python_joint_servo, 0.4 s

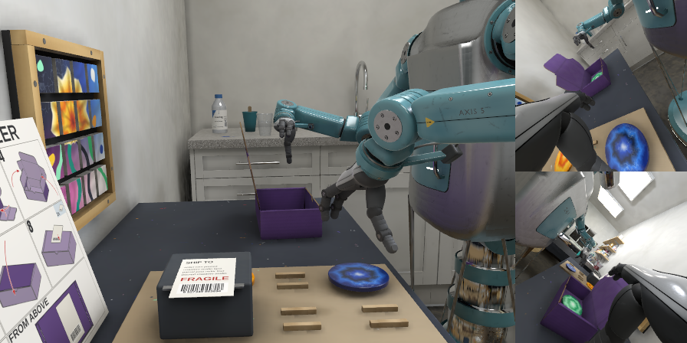R joints 19 45 9 87 115 -98 -75, 409 -319 150, 4 56 -83, 9 82 56, 96, tips 16 -36 107, 21 129 107, 4 130 108. L joints 20 78 -35 137 77 -46 -18, 325 221 92, 2 -3 -100, -40 91 -4, 96, tips 15 33 110, 22 -126 110, 4 -126 112. Torso joints 298. Base. Camera 468 878 322, 2 -98 -18, -100 -2 -2
right.servo_j([0.339, 0.782, 0.153, 1.520, 2.014, -1.711, -1.314])
right.gripper.move(0.096)
right.move_thumb(0.016, -0.036, 0.107)
right.move_index(0.021, 0.129, 0.107)
right.move_middle(0.004, 0.130, 0.108)
left.servo_j([0.351, 1.369, -0.617, 2.386, 1.348, -0.795, -0.322])
left.gripper.move(0.096)
left.move_thumb(0.015, 0.033, 0.110)
left.move_index(0.022, -0.126, 0.110)
left.move_middle(0.004, -0.126, 0.112)
torso.move(0.298)
base.move(0.000, 0.000, 0.000)

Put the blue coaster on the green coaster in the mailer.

right.move_thumb(0.016, -0.036, 0.106)
left.servo_j([0.280, 1.278, -0.692, 2.276, 1.244, -0.733, -0.397])
left.move_thumb(0.015, 0.021, 0.119)
left.move_index(0.022, -0.109, 0.123)
left.move_middle(0.004, -0.108, 0.124)
